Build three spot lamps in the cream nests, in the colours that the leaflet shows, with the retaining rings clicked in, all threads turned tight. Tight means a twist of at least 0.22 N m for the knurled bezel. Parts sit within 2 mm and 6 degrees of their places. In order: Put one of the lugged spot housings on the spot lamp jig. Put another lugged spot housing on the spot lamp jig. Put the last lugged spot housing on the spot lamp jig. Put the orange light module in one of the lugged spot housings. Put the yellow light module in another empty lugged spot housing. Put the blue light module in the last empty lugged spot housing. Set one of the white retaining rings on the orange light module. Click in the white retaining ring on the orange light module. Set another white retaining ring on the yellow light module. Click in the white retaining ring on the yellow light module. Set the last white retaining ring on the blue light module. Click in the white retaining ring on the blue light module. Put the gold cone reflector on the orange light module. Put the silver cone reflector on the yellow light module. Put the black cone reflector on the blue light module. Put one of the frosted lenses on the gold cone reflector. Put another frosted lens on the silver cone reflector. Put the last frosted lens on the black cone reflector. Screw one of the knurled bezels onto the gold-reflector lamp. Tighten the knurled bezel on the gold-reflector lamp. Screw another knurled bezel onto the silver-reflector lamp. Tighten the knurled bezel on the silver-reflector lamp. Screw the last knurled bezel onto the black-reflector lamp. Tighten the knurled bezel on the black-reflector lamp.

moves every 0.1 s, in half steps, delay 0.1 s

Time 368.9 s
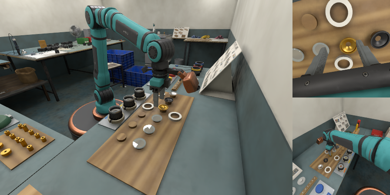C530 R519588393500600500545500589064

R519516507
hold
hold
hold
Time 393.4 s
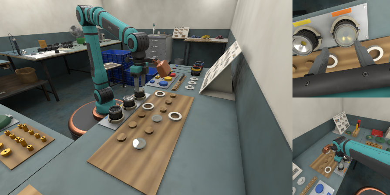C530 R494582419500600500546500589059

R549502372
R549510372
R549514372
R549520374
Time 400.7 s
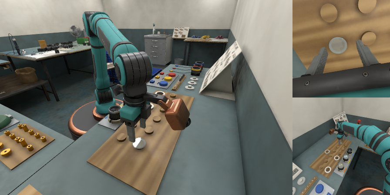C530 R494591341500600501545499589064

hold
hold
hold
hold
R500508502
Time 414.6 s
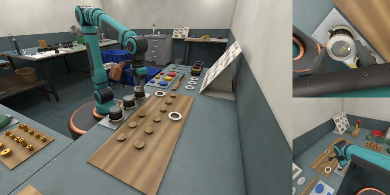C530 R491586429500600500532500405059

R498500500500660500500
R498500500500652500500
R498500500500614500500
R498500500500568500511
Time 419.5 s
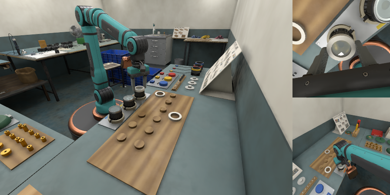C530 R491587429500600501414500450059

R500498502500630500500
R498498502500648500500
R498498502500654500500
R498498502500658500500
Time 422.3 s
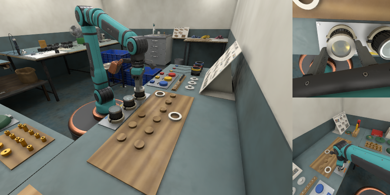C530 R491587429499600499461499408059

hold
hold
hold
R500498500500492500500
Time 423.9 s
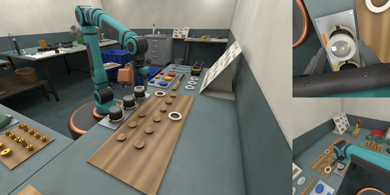C530 R491587429499600500597501474069

R498498502498342498500
R498498502498342498500
R498498502500342498500
R498498502500342500500
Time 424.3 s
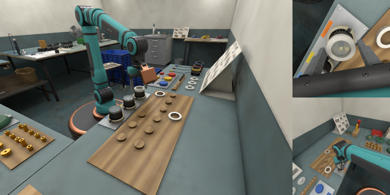C530 R491587429500600500584500554069

R498498502500340500500
R500496502500340498500
R500496502500340498500
R498496502500342498500
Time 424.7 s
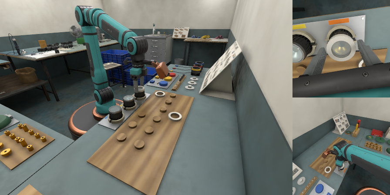C530 R491587429500600500516500599069

R498498502500342500500
R498498502500342500500
R498498502500342500500
R500498502502340500500
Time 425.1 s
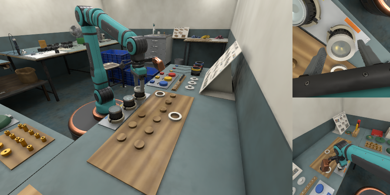C530 R491587429501600500437501578069

R498498502502340502500
R498498500500348502500
R498498500500388500500
R500498500500434500500
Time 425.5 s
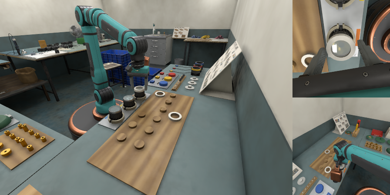C530 R491587429500600500400500507069

R500498502
hold
hold
hold
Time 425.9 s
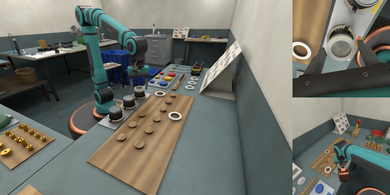C530 R491587429500600500401500487069

R498498502500500500483
hold
hold
hold
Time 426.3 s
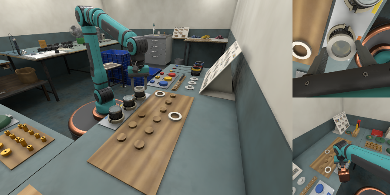C530 R491587429500600500401500487059

R498496502500508500500
R498498502500544500500
R498498502500584500490
R498498502500620500500
R498498502500636500500
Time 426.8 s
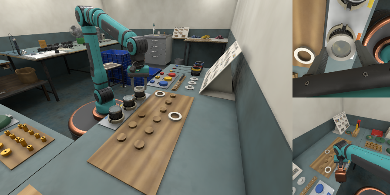C530 R491587429500600501402500519059

R498498502500644500500
R498498502500646500500
R498498502500648500500
R498498502500648500500
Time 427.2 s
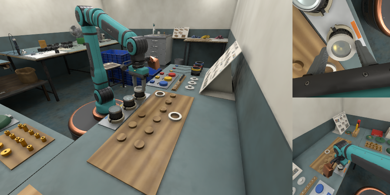C530 R491587429500600501442500582059

R498498502500646500500
R498498502500646500500
R498498502500646500500
R500498502500646500500
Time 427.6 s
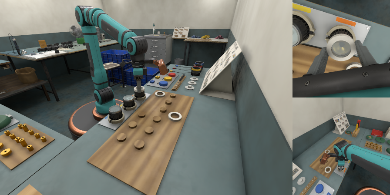C530 R491587429501600501516499599059

R500498502500648502500
R500498502500648502500
R498498502500648502500
R498498502500646500500
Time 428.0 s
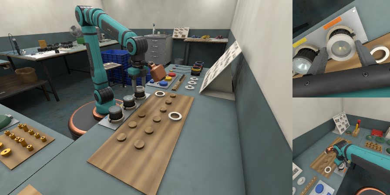C530 R491587429500600500581500559059

R498498502498646500500
R498498502500646502500
R498498502500646502500
R500498502500646502500
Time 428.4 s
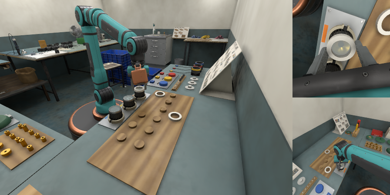C530 R491587429500600500599500487059

R500498502500648500500
R500498502500644500500
R500498502500628500500
R500498502500608500500
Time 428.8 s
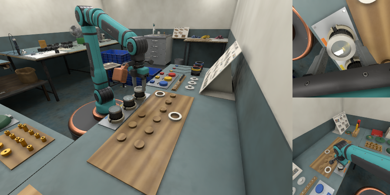C530 R491587429500600500563500422059

R500498502500592500500
R498498502500584500500
R498498502500580500500
R498498502500576500500
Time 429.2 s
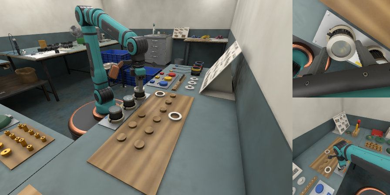C530 R491587429500600500521500402059

R498498502500556500500
hold
R500498502500516500500
hold
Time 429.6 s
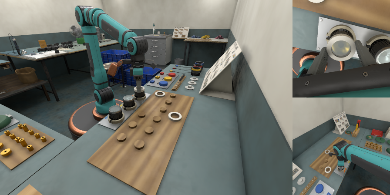C530 R491587429500600500498500400059

hold
hold
R498498502500502500510
hold
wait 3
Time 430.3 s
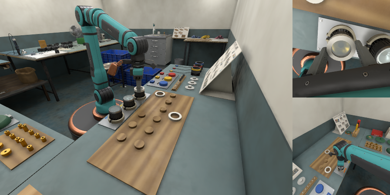C530 R491587429499600500497500400067

hold
R500494502500500500500
R502478502500490500500
R506462503500472500500
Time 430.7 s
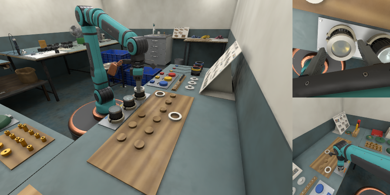C530 R491587429499600500497500400069

R517454505500438498500
R531456507500406498507
R547466510500380498500
R557476511500368500500
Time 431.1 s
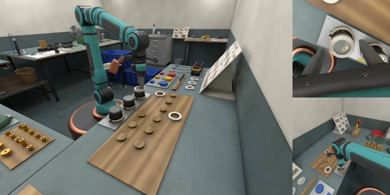C530 R495580429500600500536500407076

R563488512500364500500
R565496514500362500500
R565502514500362498500
R563508514500362498500
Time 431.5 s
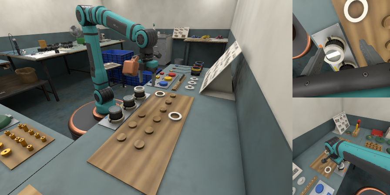C530 R505579431499600500589501454076

R561514512500362498500
R561520514500362498500
R557528513500362498500
R553536513500364498500
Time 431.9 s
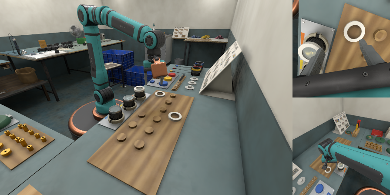C530 R514582433499600500597501525076

R543542509501364496500
R533548507500372498500
R523548506500398498500
R514544504500430498500
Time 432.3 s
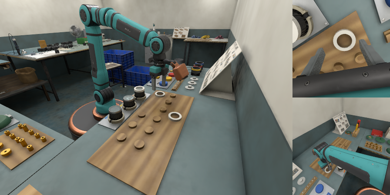C530 R520589434500600500560500580076

R506532503500462498500
hold
hold
hold
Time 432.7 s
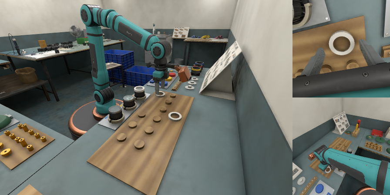C530 R521593434500600500545500589076

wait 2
R500510502
R500522502
R500532502
R500530502
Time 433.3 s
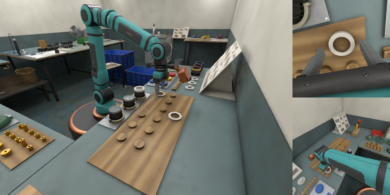C530 R521595434500600500545500589076

R498520502
hold
R498502502
R498498502500500500476
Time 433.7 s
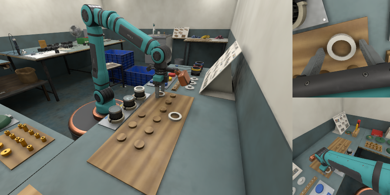C530 R521599434500600500545500589076

hold
R500498502
hold
hold
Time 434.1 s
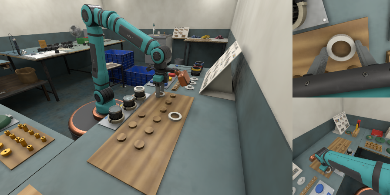C530 R521599434500600500545500589059

R498498502500500500492
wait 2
R496474501500482500500
R492452497500462500500
R478426486500426500500
R459416475500398500500
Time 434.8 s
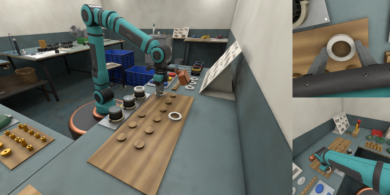C530 R521596434500600500536500593059

R441420462500378500500
R428428454500370500500
R419440447500368500500
R414450444500368500500
